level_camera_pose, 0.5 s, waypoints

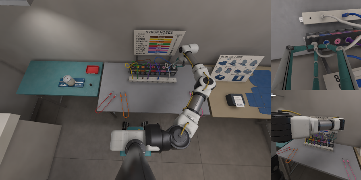R 413 1023 684, -14 98 11, -78 -18 60, 19, tips 0 -15 197, 14 9 199, -13 8 199. Base. Head 0 68. Camera 1169, 0 93 37, 100 1 0
R603756421486598511422482560019t500500500i500500500m500500500 B500500500 E500500

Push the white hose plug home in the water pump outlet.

R603756421486598511422482559024t500497501i502500500m498501500
